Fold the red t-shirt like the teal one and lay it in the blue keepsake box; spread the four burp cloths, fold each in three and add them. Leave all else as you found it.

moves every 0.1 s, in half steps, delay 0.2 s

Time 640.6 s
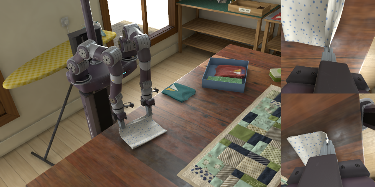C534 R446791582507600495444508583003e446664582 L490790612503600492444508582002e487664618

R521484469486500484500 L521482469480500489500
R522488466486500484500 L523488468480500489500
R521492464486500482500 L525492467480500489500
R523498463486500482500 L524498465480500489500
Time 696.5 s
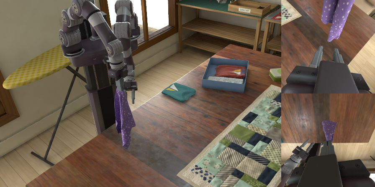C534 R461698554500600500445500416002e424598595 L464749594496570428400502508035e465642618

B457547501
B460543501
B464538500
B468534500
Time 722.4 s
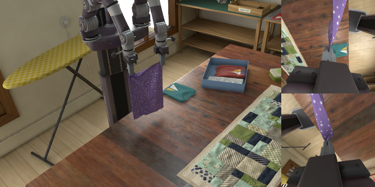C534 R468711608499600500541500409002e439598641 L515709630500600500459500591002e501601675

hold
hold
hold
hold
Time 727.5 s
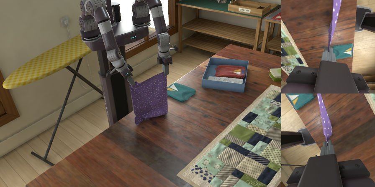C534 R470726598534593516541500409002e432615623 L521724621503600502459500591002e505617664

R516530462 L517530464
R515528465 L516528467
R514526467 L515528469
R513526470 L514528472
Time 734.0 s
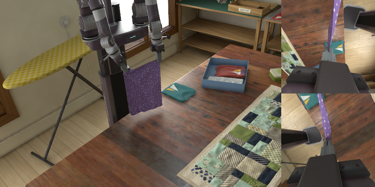C534 R460713621534593515541500409002e424597641 L511712644503600501459500591002e498596680

hold
hold
hold
hold
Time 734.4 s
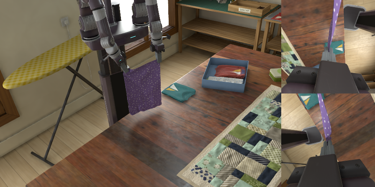C534 R460713621534593515541500409002e424598641 L511712644503600501459500591002e498596680

hold
hold
hold
hold
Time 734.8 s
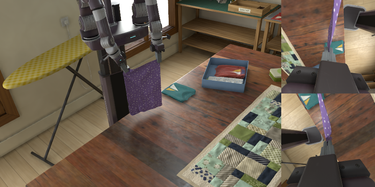C534 R460713621534593515541500409002e424598641 L511712644503600501459500591002e498596680

R490498513500498500500 L490498517500498500500
R483498525 L481498531
R478498534500496500500 L474498540500496500500
R478498534 L474498540
R479500531500496500500 L476498539501496502500
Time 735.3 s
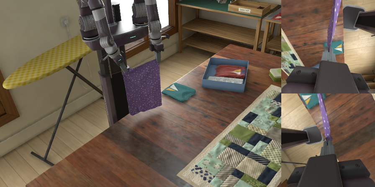C534 R458713624534593515542500409002e423597643 L508712648504600501458501591002e497595682

R480500529500496500500 L477498537501496502500
R480500529501496502500 L477498537501496502500
R482500528501496502500 L479498536502496499500
R487498521 L485500526
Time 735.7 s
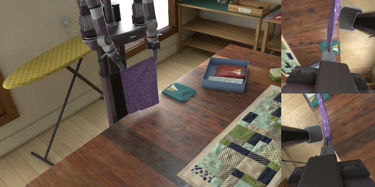C534 R453713630534593516545499411002e420596646 L503712656503600501455501589002e494592686

hold
L499498503
hold
hold
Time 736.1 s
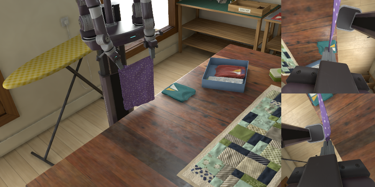C534 R451713633533593517546500411002e420595647 L501712660504600502454500589002e493592687

hold
hold
L499500503
hold
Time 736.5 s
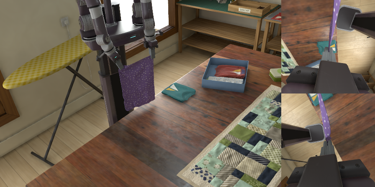C534 R451713633533593517546500411002e420595647 L501712659504600502454500589002e493592687

hold
hold
hold
B497496504
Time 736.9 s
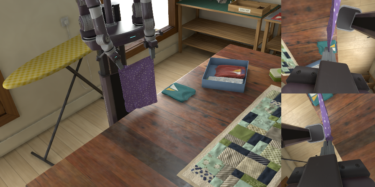C534 R451713633533593517546500411002e420595647 L501712659504600502454500589002e493592687

B491485515
B483471528
B477459539
R481498502501500497500 B473453545
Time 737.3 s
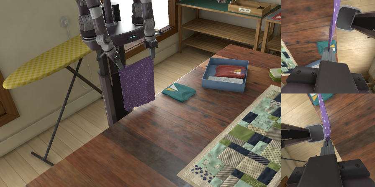C534 R451713634532593518549500413002e416595647 L500713661503600502451500587002e488592690

B473453545
R499500498 B477460539
B483472528
B492486514
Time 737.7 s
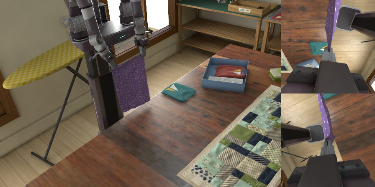C534 R436713637531593522559500419002e403595645 L481712670504600502441501581002e469592697

hold
L514502502
hold
hold
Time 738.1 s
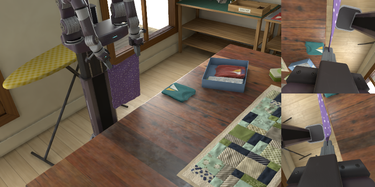C534 R435713637529593523562500422002e401595644 L478712672503600502438500578002e466592698

hold
hold
hold
hold
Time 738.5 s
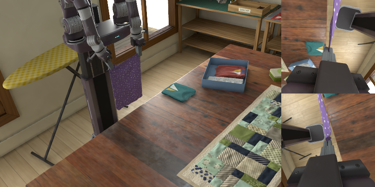C534 R434713637529593523562500422002e401595644 L478712672503600502438500578002e465592698

hold
hold
hold
hold
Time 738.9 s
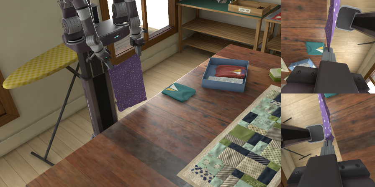C534 R435713637529593523562500422002e401595644 L479712672503600502438500578002e466592698

hold
hold
hold
hold
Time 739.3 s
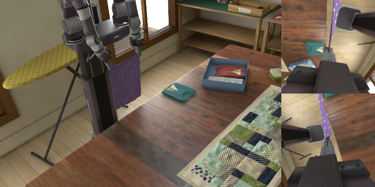C534 R434713637529593523562500422002e401595644 L478712672503600502438500578002e466592698

hold
hold
hold
hold
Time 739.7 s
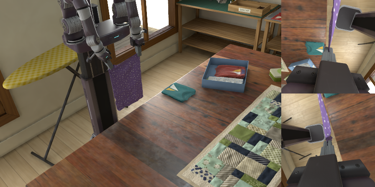C534 R435713637529593523562500422002e401595644 L479712672503600502438500578002e466592698

hold
hold
hold
hold
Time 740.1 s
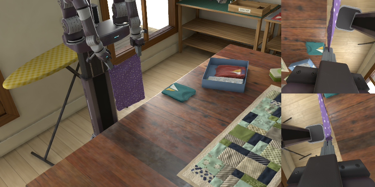C534 R435713637529593523562500422002e401595644 L478712672503600502438500578002e466592698

hold
hold
hold
hold
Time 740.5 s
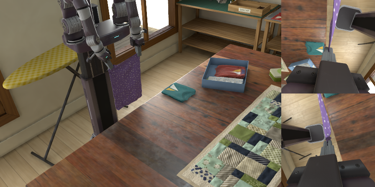C534 R435713637529593523562500422002e401595644 L479712672503600502438500578002e466592698

hold
hold
hold
hold
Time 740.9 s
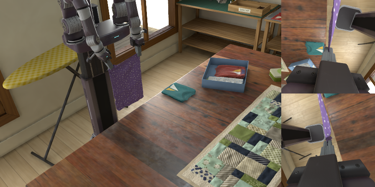C534 R435713637529593523562500422002e401595644 L479712672503600502438500578002e466592698

hold
hold
hold
hold
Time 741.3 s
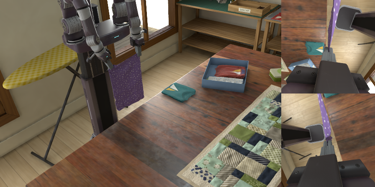C534 R435713637529593523562500422002e401595644 L479712672503600502438500578002e466592698

hold
hold
hold
hold
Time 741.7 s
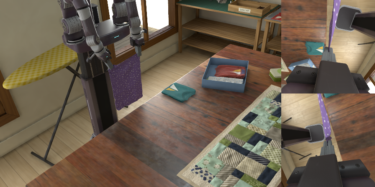C534 R435713637529593523562500422002e401595644 L479712672503600502438500578002e466592698

R499506503e500508500 L499508503e500508500
R499522503e500524500 L499522503e500524500
R499538503e500540500 L499538503e500538500
R498548501e501550497 L499548503e501548497
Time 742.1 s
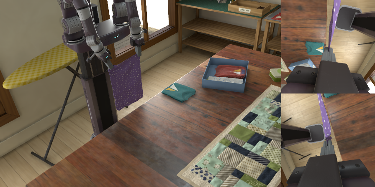C534 R435714637529593523562500422002e401597644 L478713672503600502438500578002e466594697

R498556501e502556495 L498556501e503554492
R499552503e503552497 L498552501e502552495
R499546503e500546500 L499544503e500546500
R499542503e500544500 L499540503e499544503
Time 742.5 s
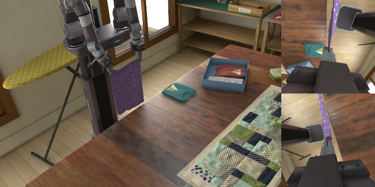C534 R435726637529593524562500422002e402608643 L478724672503600503438500578002e466605696

R499542503e500546500 L499544503e500546500
R499538503e499542503 L499538503e499542503
R498526501e496530506 L499526503e496532511
hold
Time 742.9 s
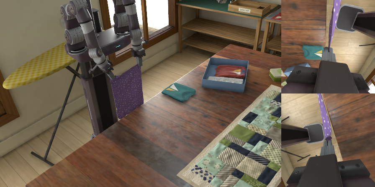C534 R435735637529593523562500422002e401618644 L478734672503600503438500578002e466614697

R499500503
hold
hold
hold
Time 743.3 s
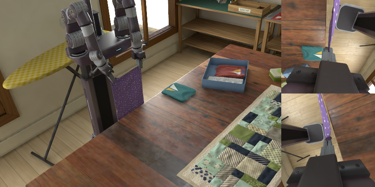C534 R435737637529593523562500422002e401619644 L478736672503600502438500578002e465616698

hold
B501500500
B508500500
B519500500
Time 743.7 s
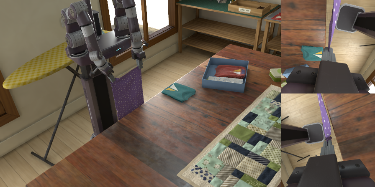C534 R435737637529593524562500422002e401619644 L478736672503600503438500578002e466616698

B530500501
B540500501
B548500501
B556500501
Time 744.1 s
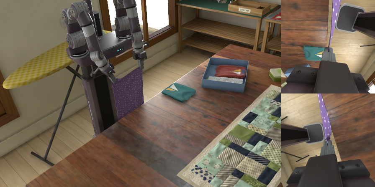C534 R440737631530593523562500422002e408619635 L483736666504600502438501578002e473616689

B560500501
B563500502
B564500502
B563501501
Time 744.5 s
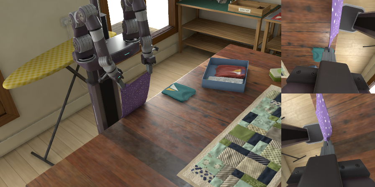C534 R455737611529593524563500422002e424619616 L499736647503600502437500578002e488616670

B559501501
B554500501
B546500501
B537500501
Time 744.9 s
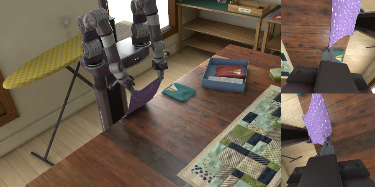C534 R470738593529593524563500422002e436619601 L514736629503600503437500578002e500616655

B527500501
B516500501
hold
hold
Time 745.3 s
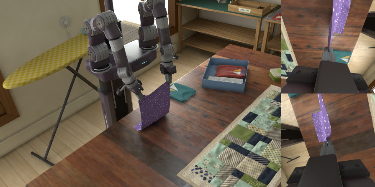C534 R481737580529593524563500422002e447619588 L525736616503600503437500578002e511616642

hold
hold
hold
hold
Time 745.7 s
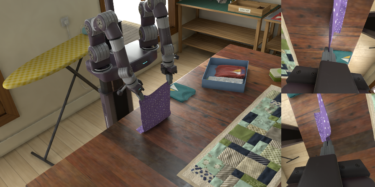C534 R481737581529593524563500422002e448619587 L524736617503600502437500578002e512616642

hold
hold
hold
hold
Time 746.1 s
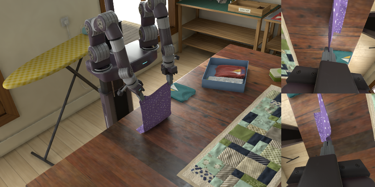C534 R482738580529593524563500422002e448619587 L525736616503600503437500578002e512616642

hold
hold
hold
hold
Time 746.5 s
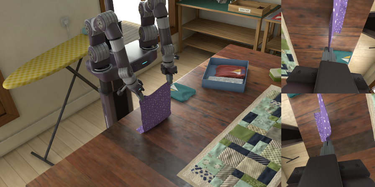C534 R482737580529593524563500422002e448619587 L525736616503600503437500578002e512616642

hold
hold
hold
hold
hold
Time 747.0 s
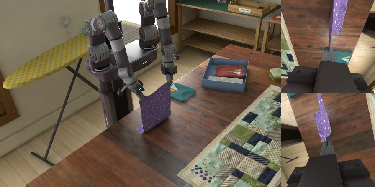C534 R482737580529593524563500422002e448619587 L525736616503600503437500578002e512616642

R509508491500498500500 L507508492
R521518479 L517520484500498500500
R527524473500496500500 L523526479500496500500
R526524471 L522524477
R527524473 L522524477498496501500
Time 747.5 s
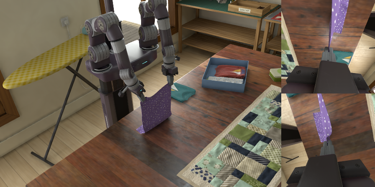C534 R484740578529593525564501423002e451623583 L527739614503600503436500577002e514620638

R527522473497498499500 L522524477
R525522473497496499500 L522524477499496498500
R527524473 L523522474499496498500
R528524470500498500500 L525524473
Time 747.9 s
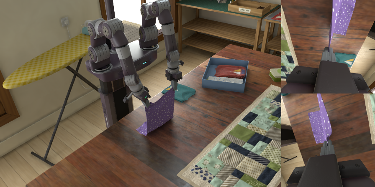C534 R490745571528593525566500425002e456629578 L532745608502600503434499576002e518625633

R528524470 L527524473
R528524470 L526526471
R528524470 L526526471
R527524468 L528524470
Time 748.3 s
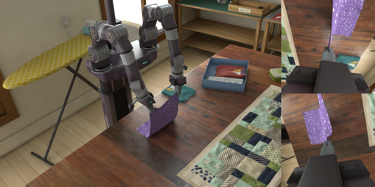C534 R496750565527593526567501426002e460634574 L537749603503600502433500575002e522630629

R527524468 L529524467
R528526465 L531526466
R527524468 L529524467
R518514481 L518514481
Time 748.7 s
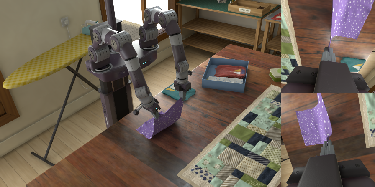C534 R503757558527593526567501426002e465643569 L544756595502600503433500575002e527639623

hold
hold
R497496503
L498498501
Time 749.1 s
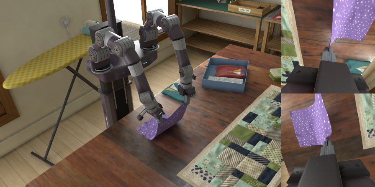C534 R506760554528593525567500426002e466646567 L548758591503600502433500574002e528642622

hold
hold
R500498500
R500498500
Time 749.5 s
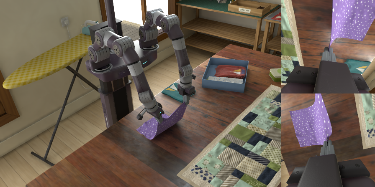C534 R506760554528593525567500426002e466646567 L548758591503600502433500575002e528642621

hold
hold
hold
hold
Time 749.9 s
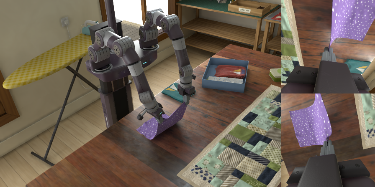C534 R506760554528593525567500426002e466647567 L548758591503600502433500575002e528642621

R499504503 L499504503
R499516503e503518497 L499516503e502520499
R499534503e503534497 L499534503e502536499
R496546502e503546497 L499546503e503548497
R498544501e501544497 L498544501e503546497
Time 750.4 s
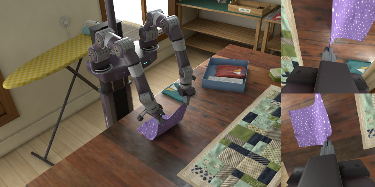C534 R506764554528593525567500425002e466650567 L548762591503600502433500575002e528646621

R500536500e500540500 L498538501e502540499
R499534503e500538500 L499536503e500540500
R497536503e500540500 L499536503e502540499
R499536503e502538499 L499534503e502540499
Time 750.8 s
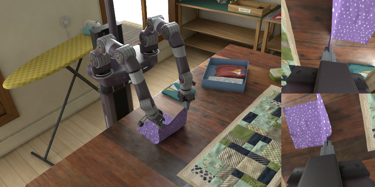C534 R506773554528593525567500426002e466659567 L548772591503600502433500575002e528655621

R500528500e500532500 L499528503e501534502
R499514503e499520503 L500514500e500520504
hold
hold
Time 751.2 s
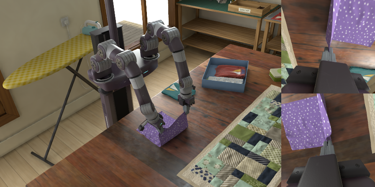C534 R506779554528593525567500425002e466665567 L548778591503600502433500575002e528661621

hold
L499500503
hold
hold
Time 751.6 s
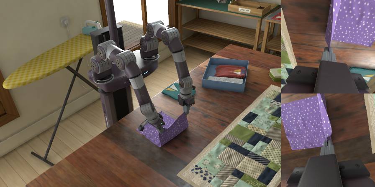C534 R506779554528593525567500426002e466665567 L548777591503600502433500575002e528661621

R510508487498500501500 L512508488
R523518474 L523520474
R529524467498500501500 L529526467499500503500
R527524468498500501500 L529524467
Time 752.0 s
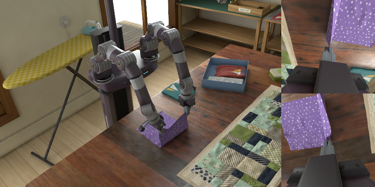C534 R508781551527593525567500426002e468668566 L550779589503600502433500575002e530664620

R524522471496500502500 L526522471
R523522474 L523522474
R522520475 L522522477497500499500
R522522475498502501500 L521522478
